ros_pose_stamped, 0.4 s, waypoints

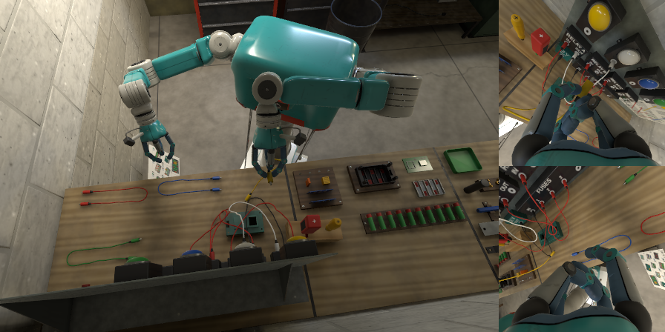R 518 -278 1107, 43 41 -80, -57 -56 -60, 0, tips 0 22 80, 15 0 123, 0 -7 98, -15 0 123. L 500 71 1248, 60 30 -74, 66 34 67, 0, tips 0 -22 80, 10 0 122, 0 7 98, -12 0 123. Base. Camera 765 112 1860, -39 -15 -91, -37 93 1
right_pose: {position: {x: 0.5175, y: -0.2781, z: 1.1069}, orientation: {x: -0.875, y: 0.369, z: -0.124, w: 0.289}}
right_gripper: {position: 0.0000}
right_thumb: {thumb_x: 0.0000, thumb_y: 0.0222, thumb_z: 0.0800}
right_index: {index_x: 0.0153, index_y: 0.0000, index_z: 0.1229}
right_middle: {middle_x: 0.0000, middle_y: -0.0073, middle_z: 0.0981}
right_ring: {ring_x: -0.0154, ring_y: 0.0000, ring_z: 0.1233}
left_pose: {position: {x: 0.5001, y: 0.0709, z: 1.2477}, orientation: {x: 0.487, y: 0.795, z: 0.307, w: 0.189}}
left_gripper: {position: 0.0000}
left_thumb: {thumb_x: 0.0000, thumb_y: -0.0221, thumb_z: 0.0800}
left_index: {index_x: 0.0099, index_y: 0.0000, index_z: 0.1223}
left_middle: {middle_x: 0.0000, middle_y: 0.0074, middle_z: 0.0984}
left_ring: {ring_x: -0.0118, ring_y: 0.0000, ring_z: 0.1230}
base: {forward: 0.0000, left: 0.0000, turn_left: 0.000}

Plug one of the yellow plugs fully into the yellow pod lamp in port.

right_pose: {position: {x: 0.5172, y: -0.2788, z: 1.1070}, orientation: {x: -0.874, y: 0.369, z: -0.122, w: 0.290}}
right_thumb: {thumb_x: 0.0000, thumb_y: 0.0236, thumb_z: 0.0854}
right_index: {index_x: 0.0152, index_y: 0.0000, index_z: 0.1230}
right_middle: {middle_x: 0.0000, middle_y: -0.0173, middle_z: 0.0874}
right_ring: {ring_x: -0.0153, ring_y: 0.0000, ring_z: 0.1233}
left_pose: {position: {x: 0.4893, y: 0.0159, z: 1.3047}, orientation: {x: 0.487, y: 0.795, z: 0.307, w: 0.189}}
left_thumb: {thumb_x: 0.0000, thumb_y: -0.0234, thumb_z: 0.0851}
left_index: {index_x: -0.0050, index_y: 0.0000, index_z: 0.1134}
left_middle: {middle_x: 0.0000, middle_y: 0.0168, middle_z: 0.0867}
left_ring: {ring_x: 0.0007, ring_y: 0.0000, ring_z: 0.1166}
base: {forward: 0.0002, left: 0.0000, turn_left: -0.001}
